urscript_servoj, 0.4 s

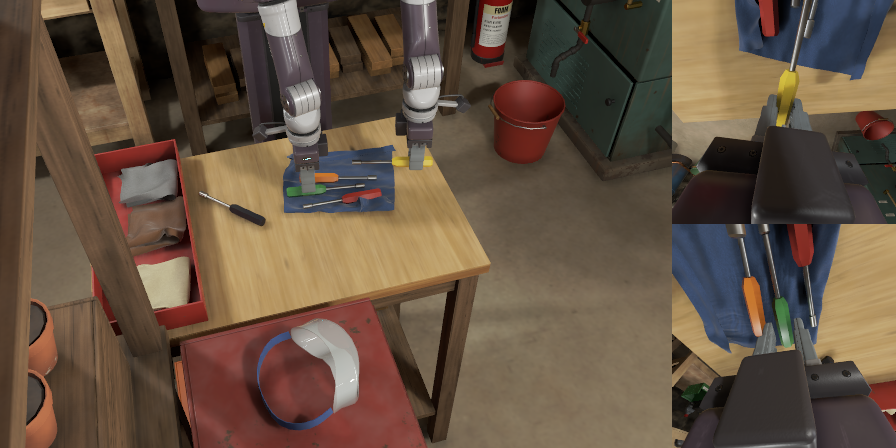R joints -17 68 7 82 1 23 -68, 489 -59 842, -1 0 -100, 99 -11 -1, 28. L joints -2 64 6 83 0 28 -102, 521 169 878, 0 0 -100, -97 24 0, 22. Torso joints 812. Base. Camera 1555 -219 1874, -66 14 -74, 23 97 -3
servoj([-0.2908, 1.1834, 0.1248, 1.4317, 0.0161, 0.4074, -1.1871]) # right
rq_move(178) # right
servoj([-0.0420, 1.1164, 0.1017, 1.4429, 0.0060, 0.4815, -1.7739]) # left
rq_move(197) # left
set_torso([0.812])
set_base([0.000, 0.000, 0.0000])

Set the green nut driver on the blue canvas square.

servoj([-0.2869, 1.2084, 0.1297, 1.4145, 0.0164, 0.3962, -1.1792]) # right
rq_move(177) # right
rq_move(254) # left
set_base([0.000, 0.000, -0.0002])
